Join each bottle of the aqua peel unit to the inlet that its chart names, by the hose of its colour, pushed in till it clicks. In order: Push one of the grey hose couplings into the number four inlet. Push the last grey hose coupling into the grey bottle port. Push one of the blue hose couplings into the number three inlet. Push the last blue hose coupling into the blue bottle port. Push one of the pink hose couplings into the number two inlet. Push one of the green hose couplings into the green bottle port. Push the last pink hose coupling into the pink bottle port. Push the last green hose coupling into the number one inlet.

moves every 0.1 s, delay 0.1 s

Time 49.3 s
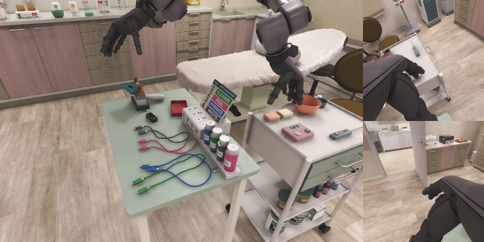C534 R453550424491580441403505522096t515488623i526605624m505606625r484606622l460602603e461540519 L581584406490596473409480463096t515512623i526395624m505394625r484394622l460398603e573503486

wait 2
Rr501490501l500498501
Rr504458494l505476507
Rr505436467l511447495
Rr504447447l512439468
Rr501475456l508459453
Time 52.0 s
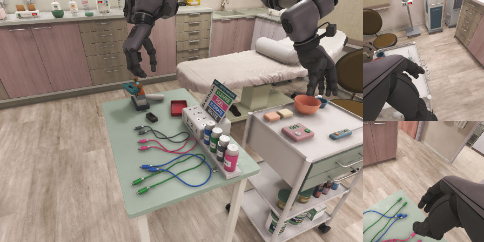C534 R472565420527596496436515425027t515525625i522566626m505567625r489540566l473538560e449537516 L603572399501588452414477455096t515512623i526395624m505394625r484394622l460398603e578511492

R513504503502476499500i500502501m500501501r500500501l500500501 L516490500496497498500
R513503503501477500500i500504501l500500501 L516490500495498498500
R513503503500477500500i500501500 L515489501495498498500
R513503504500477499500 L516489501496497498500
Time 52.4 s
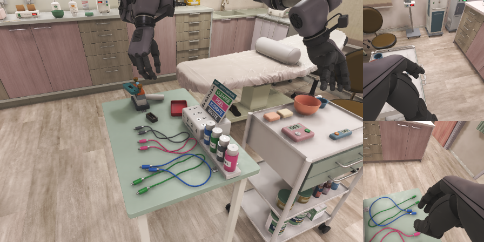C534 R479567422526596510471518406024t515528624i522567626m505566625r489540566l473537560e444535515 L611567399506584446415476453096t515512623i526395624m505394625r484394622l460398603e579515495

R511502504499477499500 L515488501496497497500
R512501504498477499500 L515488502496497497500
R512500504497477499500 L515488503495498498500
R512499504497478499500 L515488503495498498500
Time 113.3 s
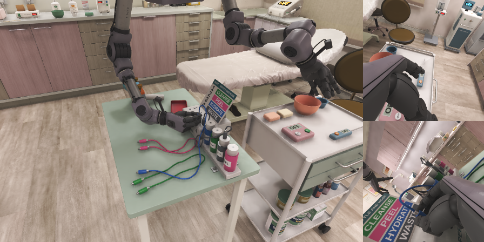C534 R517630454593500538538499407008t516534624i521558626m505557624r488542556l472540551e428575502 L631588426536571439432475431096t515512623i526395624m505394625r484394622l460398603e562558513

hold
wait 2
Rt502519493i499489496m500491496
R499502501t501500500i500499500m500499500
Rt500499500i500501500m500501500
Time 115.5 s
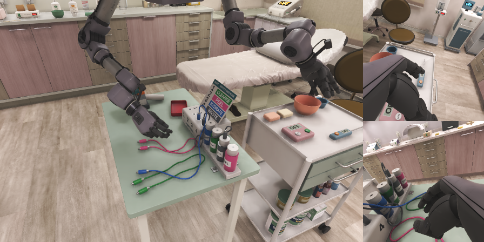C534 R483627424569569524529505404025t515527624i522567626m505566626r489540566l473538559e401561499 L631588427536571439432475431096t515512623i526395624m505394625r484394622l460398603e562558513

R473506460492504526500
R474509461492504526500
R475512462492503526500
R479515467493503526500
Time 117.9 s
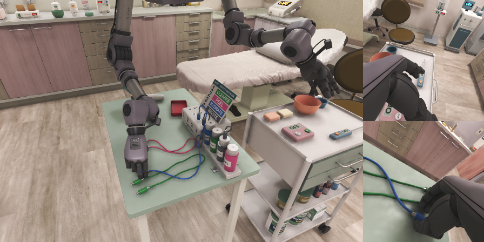C534 R465649392498600498515498401023t515527624i522566626m505564624r489540566l473538559e432575488 L631588427536571439432475431096t515512623i526395624m505394625r484394622l460398603e562558513

R499503504t500505500
Rt500505500i499494500m500497501
Rt500504500i499494500m500496501
Rt500504500i499494500m500496501
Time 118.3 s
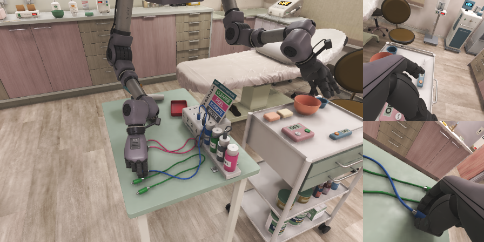C534 R464650393498600499515499401012t515532625i522559626m505560625r489540566l473538559e432575489 L631588427536571439432475431096t515512623i526395624m505394625r484394622l460398603e562558513

Rt500501500i500498500m500500499
R500501502t502515495i499492497m500494497r500500499l500500499
Rt504529487i499486493m500488493r500500497l500500497
Rt505538480i498480490m500483491
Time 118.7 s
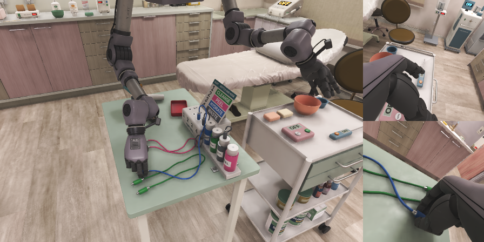C534 R465650393498600499515499401010t515534624i521558626m505559625r489540566l473538559e432575488 L631588427536571439432475431096t515512623i526395624m505394625r484394622l460398603e562558513

Rt505536482r500500497
Rt505535482i498478491m500482491r500500497l500500498
Rl500500498
Rr500500497l500500498
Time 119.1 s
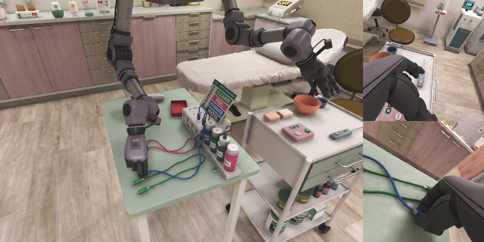C534 R465650393498600499515500401008t515536624i521558626m505558625r489540562l473538555e432575489 L631588427536571439432475431096t515512623i526395624m505394625r484394622l460398603e562558513

Rr500501497l500501498
hold
R500500501i498479490r500501497l500501498
hold
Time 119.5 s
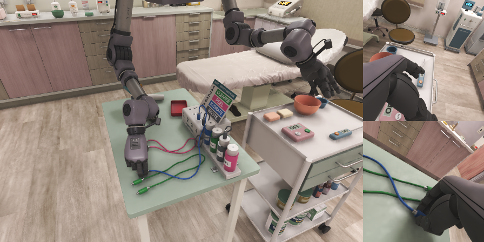C534 R465650393498600499515500401007t514536624i521558626m505558625r488541558l473539553e432575489 L631588427536571439432475431096t515512623i526395624m505394625r484394622l460398603e562558513

hold
R501500500t506535482r500501499l500501499
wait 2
Rt506534483i498480491m500483491r500501500l500501499
Rt502517494i499490496m500492496
Rt499500500i500501500m500499500r500499500l500499500
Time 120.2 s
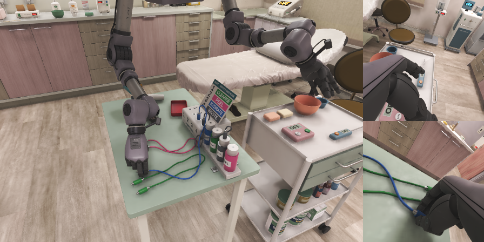C534 R465650393498600500515500401007t515535624i521558626m505558625r488542556l472540551e432575489 L631588427536571439432475431096t515512623i526395624m505394625r484394622l460398603e562558513

Rt500499500m500501500r500499500l500499501
R500500500i500501500
Rt500500499m500501500
Ri500501500m500501500
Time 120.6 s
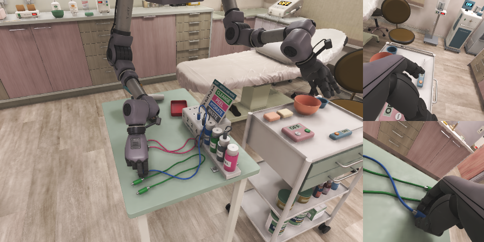C534 R465650393498600500515500401012t514533624i522560626m505560625r488542556l472539552e432575489 L631588427536571439432475431096t515512623i526395624m505394625r484394622l460398603e562558513

Rt500496500i501506500m500505500r500500501l500500501
Rt500494500i501507499m500508499r500499505l500499504
Ri501505500m500506500l500499505
Rt501498500m500502500r500499506l500499505
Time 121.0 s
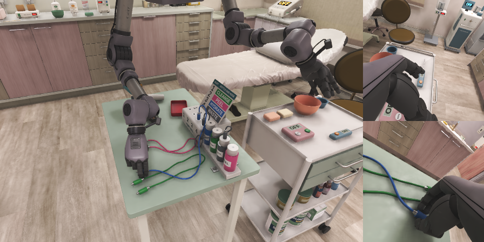C534 R465650393498600499515500401019t514530624i522564626m505564625r488541557l472539553e432575489 L631588427536571439432475431096t515512623i526395624m505394625r484394622l460398603e562558513

R500501499m500500501r500499505l500499504
R500502498r500499504
R500503498r500500503
Rl500500501
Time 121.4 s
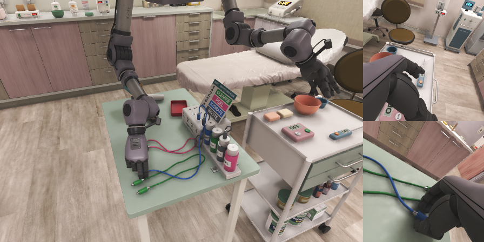C534 R465650393499600499515499401023t515528624i522566626m505565625r489540564l473538559e432575488 L631588427536571439432475431096t515512623i526395624m505394625r484394622l460398603e562558513

Rm500503501
Rm500504501
Rt500499500i500497499m500503501
Rt500503500i499494499m500498501
R499502500i499493500m500497501
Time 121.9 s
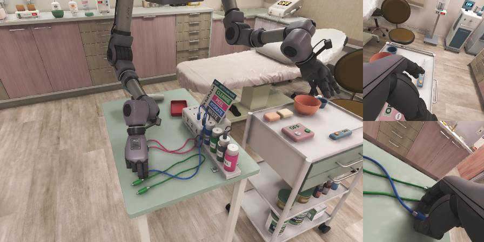C534 R465650393498600499515499401022t515527624i522565625m505563624r489540566l473538559e432575488 L631588427536571439432475431096t515512623i526395624m505394625r484394622l460398603e562558513

Rt500504500m500496500
Rt500504500i500495500m500495500
Rt500504501i499494500m500495500
Rt500501500i499494499m500495500
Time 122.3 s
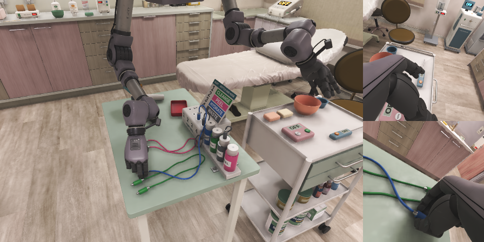C534 R465650392499600499515499401013t515531624i521558626m505558626r489540566l473538560e432575488 L631588427536571439432475431096t515512623i526395624m505394625r484394622l460398603e562558513

Ri500496500m500499500
Rt501516494i499492496m500493496r500500499l500500499
Rt503531487i499486493m500487492r500500497l500500497
Rt505539481i498481490m500483490
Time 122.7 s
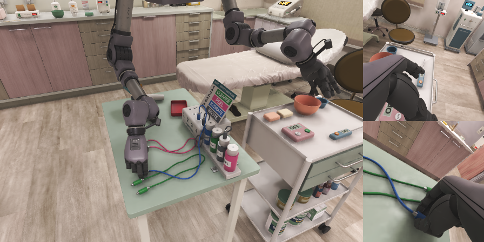C534 R465650392499600499515499401010t515532624i521556626m505557625r489540565l473538559e432575488 L631588427536571439432475431096t515512623i526395624m505394625r484394622l460398603e562558513

Rr500500497
R500501501r500500497l500500498
Rt505536482l500500498
Rr500500497l500500498
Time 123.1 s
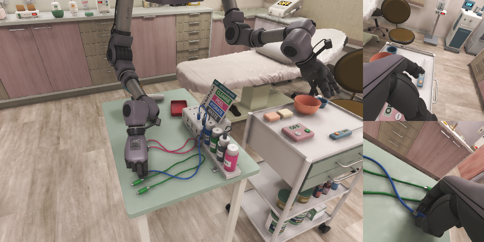C534 R465650392498600499515500401008t515533624i521556625m505556624r489540561l473538556e432575488 L631588427536571439432475431096t515512623i526395624m505394625r484394622l460398603e562558513

Rr500501497l500500498
R500498501
R500492501r500501497l500501498
R501483501501500497500
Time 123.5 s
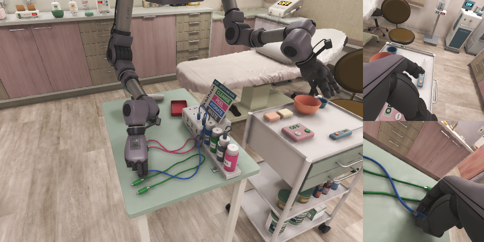C534 R465649393498600500515500401008t515533624i521556625m505556624r488541558l473538554e432575488 L631588427536571439432475431096t515512623i526395624m505394625r484394622l460398603e562558513

R503474501502499491500
R506466505504498485500t506536482r500501499l500501498
R512459509505497479500
R520459514506497475500
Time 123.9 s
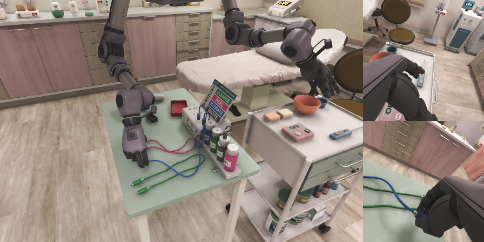C534 R467637395515599503516501401008t515533624i521556625m505556624r488542556l472539552e423572489 L631588427536571439432475431096t515512623i526395624m505394625r484394622l460398603e562558513

R525463518507497474500
R530468520507497474500
R533473522506497475500
R535478523506497474500
